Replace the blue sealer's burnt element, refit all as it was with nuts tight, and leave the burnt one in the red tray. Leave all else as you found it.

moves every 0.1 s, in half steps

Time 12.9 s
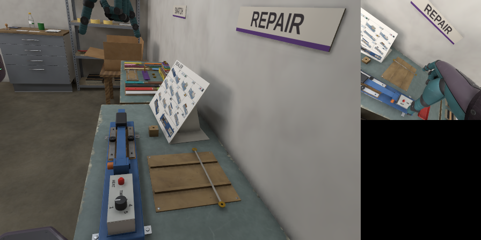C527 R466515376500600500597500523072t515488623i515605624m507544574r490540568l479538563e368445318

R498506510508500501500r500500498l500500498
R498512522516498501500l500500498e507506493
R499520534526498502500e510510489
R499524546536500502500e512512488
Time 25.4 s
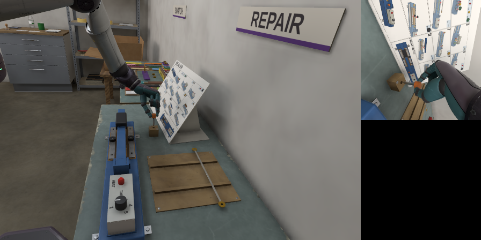C527 R484604457529579446588500547006t516532624i516561625m507545563r490543556l478542551e438496410

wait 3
R499498496
hold
hold
R501502494
R503506494
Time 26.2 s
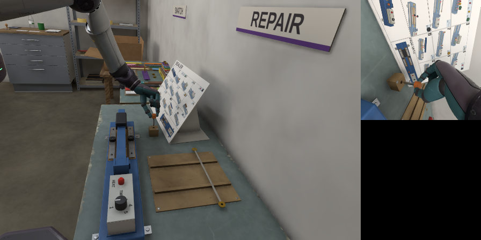C527 R484604457529579446588499547006t516532624i516561625m507545563r490543556l478542551e438496410

R503514494
R501518496
R498514498
hold
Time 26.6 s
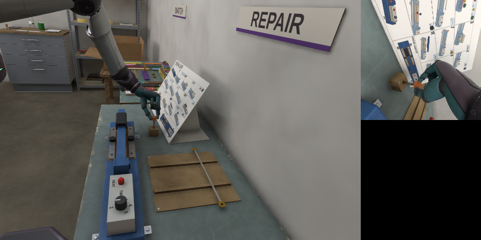C527 R485606457529579446588500547006t516532624i516561625m507545563r490543556l478542551e438498411

hold
hold
R498518498e504522499
R498536498
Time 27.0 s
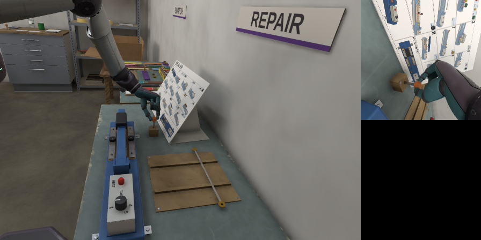C527 R484608457529579446588500547006t516532624i516561625m507545562r490543556l478542551e438499411

R498546498
R498538498
R498524498
hold
